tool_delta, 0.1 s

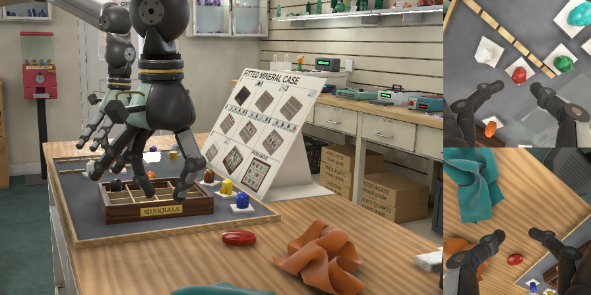R -77 201 662, 1 100 0, -88 1 48, 32, tips 0 -26 145, 23 103 129, 0 24 147, -23 103 129. L -261 270 1239, -5 100 -7, 53 9 84, 36, tips 0 28 145, 23 -103 129, 0 -26 146, -23 -103 129. Base. Camera 345, 0 21 98, 100 -1 0

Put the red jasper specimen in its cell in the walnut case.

R500500500t500500500i500500500m500500500r500500500 L500502518500500500500t500500500i500500500m500500500 B500500500
